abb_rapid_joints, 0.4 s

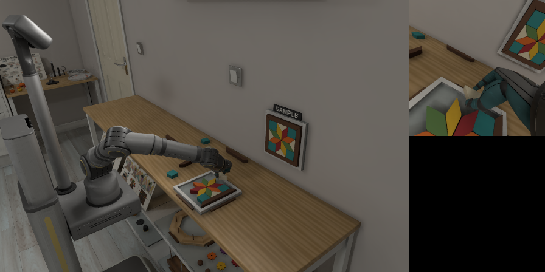R joints 85 48 55 88 7 44 -42, 486 -247 58, 4 40 -91, 100 -2 4, 12, tips 12 21 105, 13 55 106, 6 37 56. Torso joints 440. Base. Camera -152 -1101 764, 50 75 -44, 82 -57 -5
MoveAbsJ [85.0,48.0,55.2,88.0,7.0,43.7,-42.2], vmax, fine, tool0;
g_MoveTo 12.1;
Set_thumb [12.4,20.9,105.0];
Set_index [12.6,54.6,106.1];
Set_middle [5.6,36.6,55.9];
Set_torso [440.0];
Set_base [0.0,0.0,0.0];

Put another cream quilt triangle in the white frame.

MoveAbsJ [84.8,48.9,54.9,87.9,6.7,43.9,-42.8], vmax, fine, tool0;
g_MoveTo 0.0;
Set_thumb [12.8,29.1,103.5];
Set_index [13.7,46.5,104.1];
Set_middle [5.5,36.6,55.8];
Set_base [0.0,0.1,0.0];
